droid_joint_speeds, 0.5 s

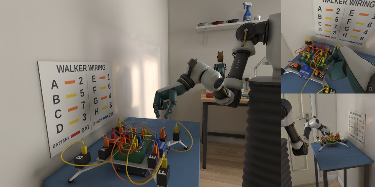R joints 19 8 101 -20 -74 76, 565 -346 150, 52 13 -84, 37 -92 9, 6, tips 15 32 124, 15 62 126, 6 44 74, -10 40 66, -21 39 58. Torso joints 369. Base. Camera 1046 -20 324, -74 -65 -16, -66 75 -4

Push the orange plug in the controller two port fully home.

[0.47, 0.15, -0.64, 0.23, 0.11, 0.00, 0.95, 0.000, 0.000, 0.000, 0.000, 0.000, 0.000, 0.000, 0.000, 0.000, 0.000, 0.000, 0.000, 0.000, 0.000, 0.002, 0.000, 0.000, 0.000, 0.000]
